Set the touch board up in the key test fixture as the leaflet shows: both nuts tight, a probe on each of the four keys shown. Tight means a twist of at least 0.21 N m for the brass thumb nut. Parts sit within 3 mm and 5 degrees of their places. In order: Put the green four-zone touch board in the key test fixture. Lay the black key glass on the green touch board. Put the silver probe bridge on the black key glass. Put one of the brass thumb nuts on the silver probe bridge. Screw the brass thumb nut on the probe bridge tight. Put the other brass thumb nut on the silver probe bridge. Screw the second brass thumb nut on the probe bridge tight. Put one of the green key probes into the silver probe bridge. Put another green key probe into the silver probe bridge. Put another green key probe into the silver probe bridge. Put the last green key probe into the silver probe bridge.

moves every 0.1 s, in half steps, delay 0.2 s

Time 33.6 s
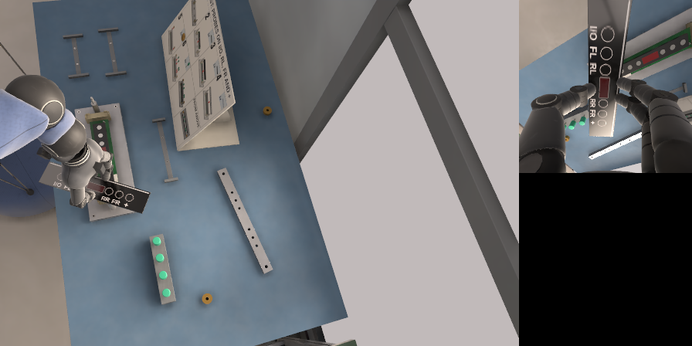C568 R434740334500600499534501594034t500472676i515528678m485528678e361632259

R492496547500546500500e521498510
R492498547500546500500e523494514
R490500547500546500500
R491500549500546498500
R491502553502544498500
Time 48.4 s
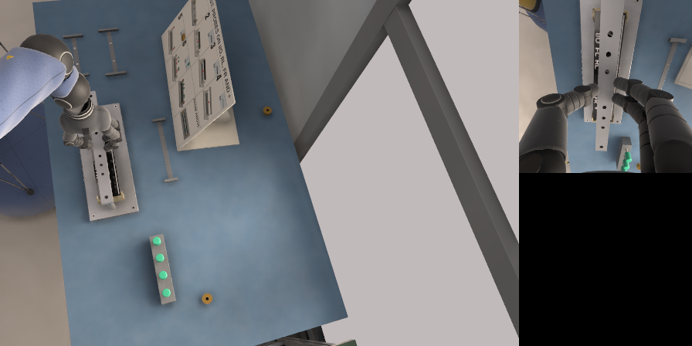C568 R429754364500600500596500527022t500478676i515522678m485522678e384634273

hold
R498492502
R498494502
R498504502e500504500
R498516502e504508502
R498522502
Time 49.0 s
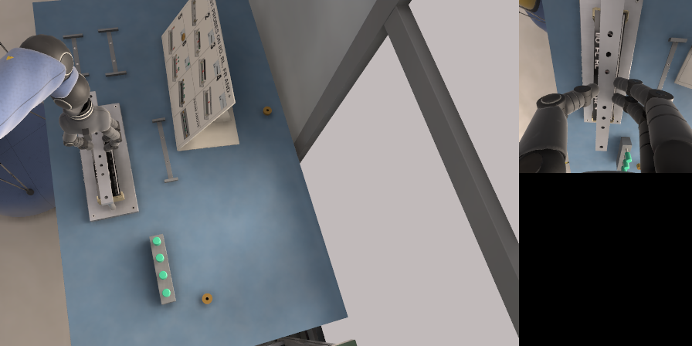C568 R429754364500600500596500527022t500478676i515522678m485522678e384633273

R498520502
R498514502
R498506502
hold
hold
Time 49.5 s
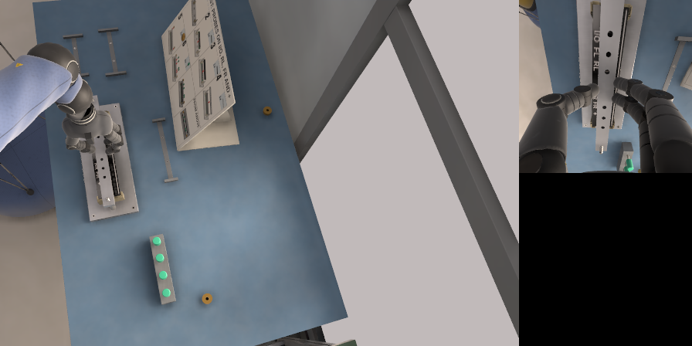C568 R429759364500600500596500527022t500478676i515522677m485522678e386636273

R498502502t500512496i500491497m500491497
Rt500499500i500499500m500499500
Rt500498500i500501500m500501500
Rt500498500i500503500m500503500
Rt500497500i500504500m500504500
Rt500495500i500505500m500505500
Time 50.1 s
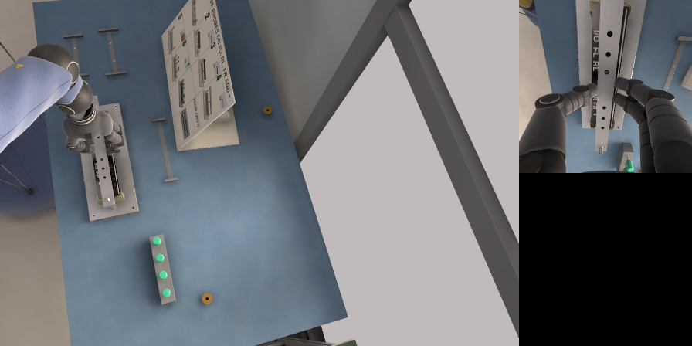C568 R429760364500600500596500527027t500475676i515524678m485524678e386636273

Rt500495500
hold
hold
Rm500501500
R498490502
R496480502
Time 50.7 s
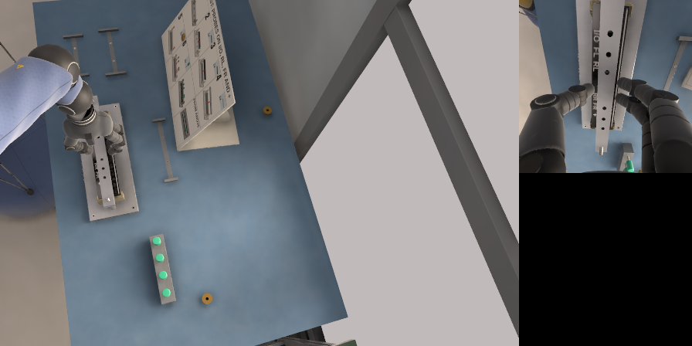C568 R429760364500600500596500527037t500469676i515529678m485529678e386636273

R496464502
R498448502e479476494
R498430502499498494500e469464493
R496412502496496484500e457458488
R494396503496492474500e444456483
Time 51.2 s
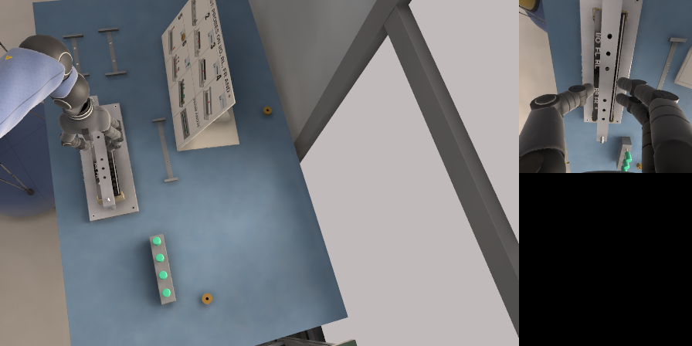C568 R429749364502600500596498527037t500469676i515529678m485529678e381630272

R494384505495486466500e434452480
R499376506493482467500e434450482
R507376509491478471500e443454489
R521380514490472479500e456456500
R540388520489466489500e473456513
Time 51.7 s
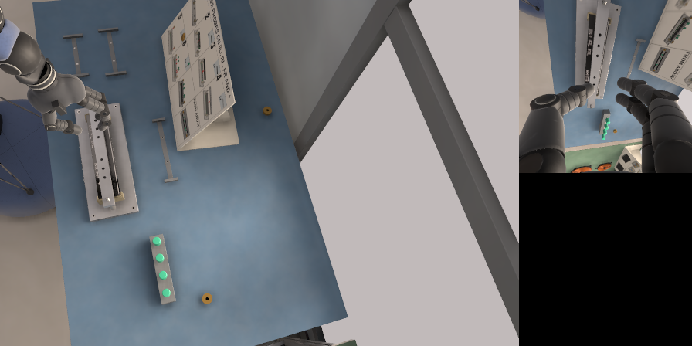C568 R429719365530595497588474541037t500469676i515529678m485529678e366617270

R557402527488464497500e489448529
R574418535488462499500e508452539
R588438542488460497500e528466544
R601462545487458495500e547482546
R607482546485456495500e557490549
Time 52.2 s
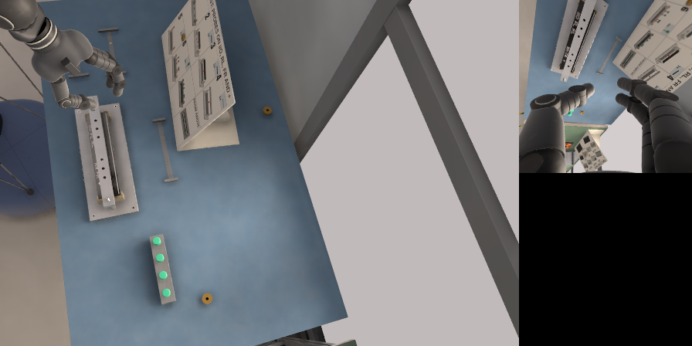C568 R446695372535594499567476570037t500469676i515529678m485529678e366603279

R611496548485456495500e563498552
R611504552487456493500e565504552
R611508550485456493500e565506554
R611510550485456491500e566508556
R611510550485456491500e562510558
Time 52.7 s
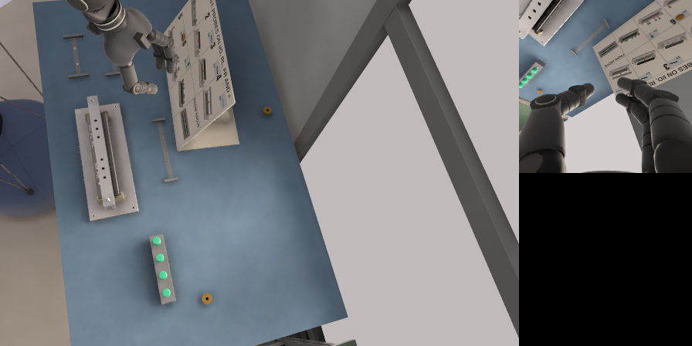C568 R477694384537593501533486593037t500469676i515529678m485530678e383600296

R611510550485458491500e560510563
R611510550485458491500e561514567
R611510550485458491500e561516569
R611510550483456492500e559516573
R611516550483456492500e560520577
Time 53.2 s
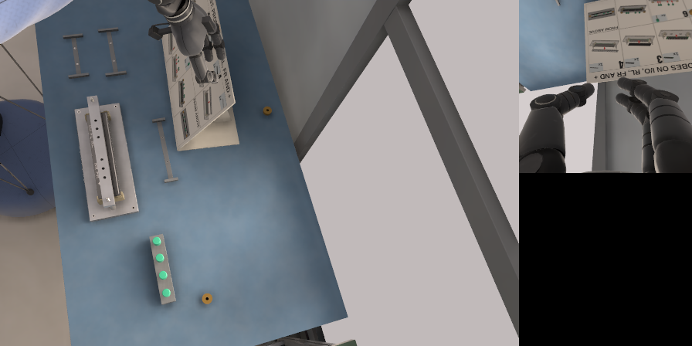C568 R507697397540592504493499600037t500469676i515529678m485530678e399602315

R609526550483458492500e560528579
R605542546483458492500e560534579
R597560543483458494500e560544577
R584576536483460494500e557552569
R567594530483462494500e557568551
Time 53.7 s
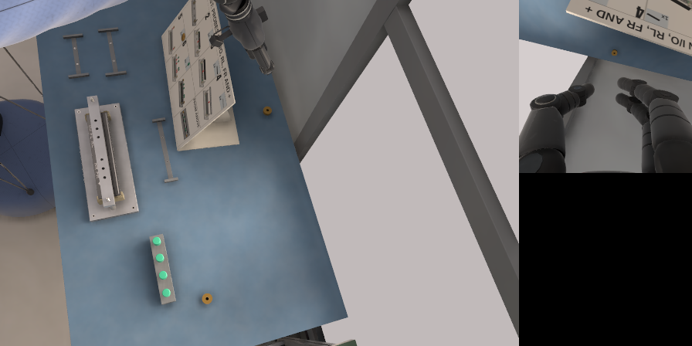C568 R536706408542591506455515588037t500469676i515529678m485530678e415607337

R550606521484464500500e557578547
R536616515485468513500e558584563
R523618510486474525500e564602576
R513614507487480533500
R504606504489486537500
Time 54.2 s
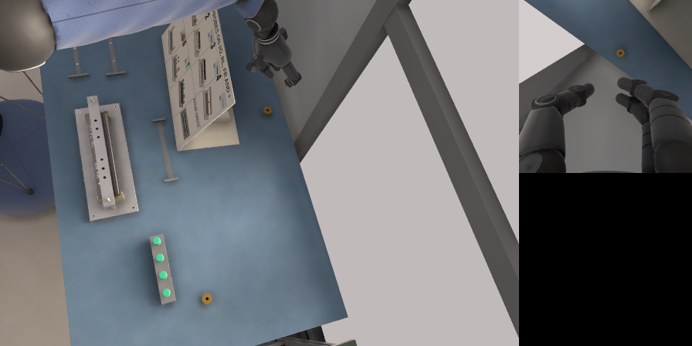C568 R550734413531595505429520567037t500469676i515529678m485530678e430626354

R502590504491490535500e547620634
R498578504493494529500e537624631
R496566504496498518500
R498546504497500510500
R496528500496500504500
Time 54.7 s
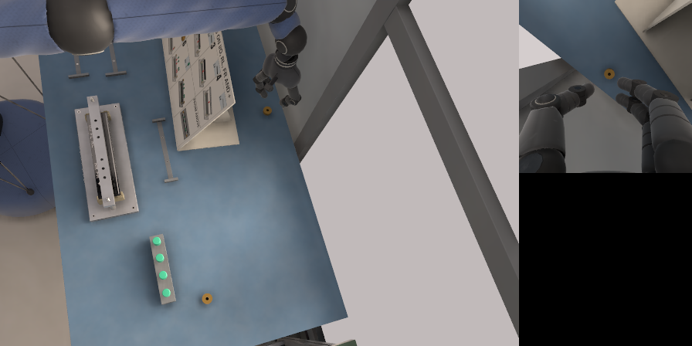C568 R550759414503600501420501560038t500469676i515529678m485530678e440652381

R494518503
R496508498
hold
hold
hold
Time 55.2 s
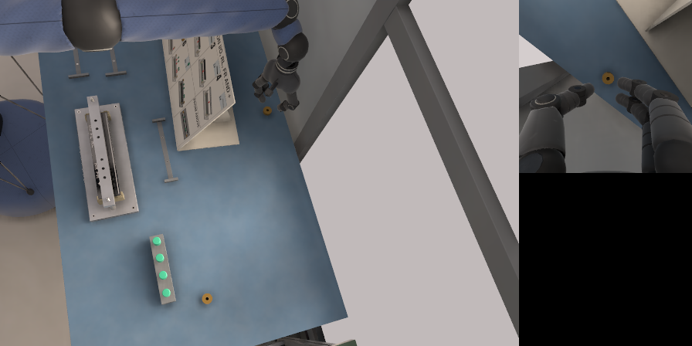C568 R551763414501600500420501559038t500469676i515529678m485530678e441657386

hold
hold
R492498499
hold
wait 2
R496508502500496500500
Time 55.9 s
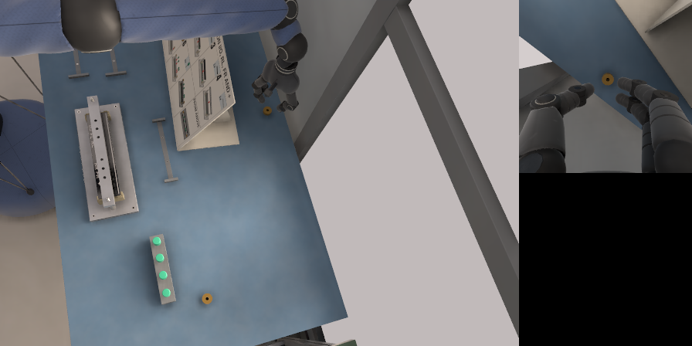C568 R550763414501600500420501559038t500469676i515529678m485530678e441657385

R494520501500490500500e505538514
R494534499500482502500e506548520
R494544499500478502500e506552520
R494546503500484500500e504546518
R494540501
R494526501
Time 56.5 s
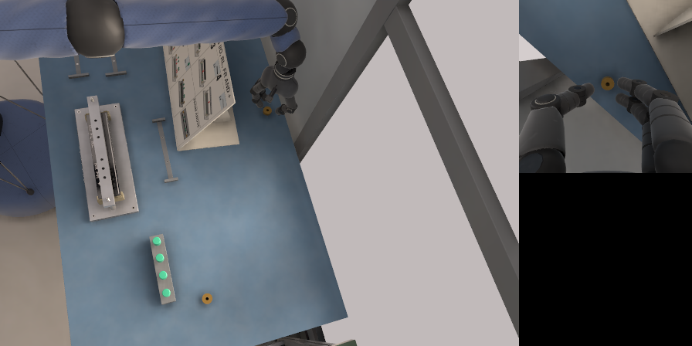C568 R550772413499600500412499548038t500469676i515529678m485530678e442664386

R496512500
R496504502
hold
hold
hold
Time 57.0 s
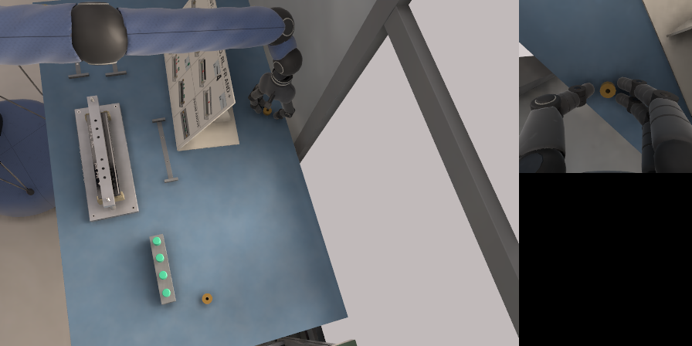C568 R550777414500600500412500547038t500469676i515529678m485530678e442666385

Rt500504500i500496500m500495500
hold
Rt500504500i500496500m500495500
Rt500504500i500496500m500495500
Rt500504500i500496500m500495500
Rt500504500i500496500m500495500
